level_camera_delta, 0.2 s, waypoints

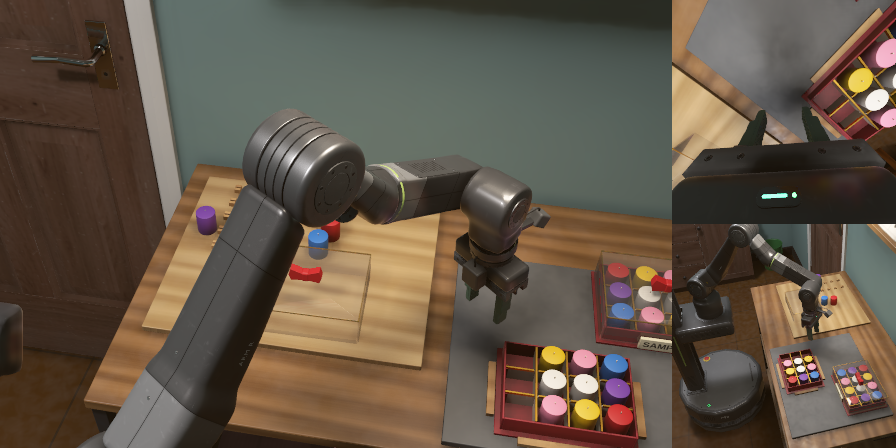R 244 969 857, 6 100 4, 60 0 -80, 51. Base. Camera 1066, 0 68 73, 100 -1 0

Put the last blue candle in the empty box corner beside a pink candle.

R459499530500498501500 B500500500
